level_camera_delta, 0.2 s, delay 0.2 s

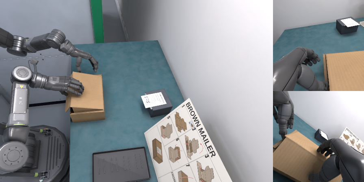R -240 699 522, 38 92 8, 90 -39 17, 67, tips 15 6 125, 21 86 126, 4 90 126, -12 86 122, -27 86 110. L -194 716 670, 21 89 -40, -89 1 -45, 60, tips 17 -9 124, 21 -84 125, 4 -84 125, -12 -84 122, -28 -87 109. Base. Camera 1671, 7 79 61, 100 -9 0

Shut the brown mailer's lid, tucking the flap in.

R505485500500500501479t500508500i500497500m500495500r500496500l500497499 L499507499501500500499t497500499i500500500m500500500r500500500l500501500 B500500500
